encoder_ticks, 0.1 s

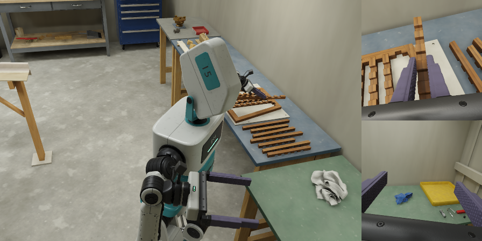R joints 34 56 46 128 -87 89 11, 392 -354 492, 90 43 -7, 43 -90 -1, 128. L joints -48 41 90 77 -95 62 -36, 157 849 127, 70 45 -55, 57 -82 5, 19. Torso joints 384. Base. Camera 463 -918 1130, -37 72 -58, 88 48 4
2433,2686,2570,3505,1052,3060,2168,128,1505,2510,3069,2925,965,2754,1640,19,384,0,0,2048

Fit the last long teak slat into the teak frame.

2433,2686,2570,3505,1052,3060,2168,128,1527,2495,3051,2875,954,2714,1646,0,384,0,0,2048
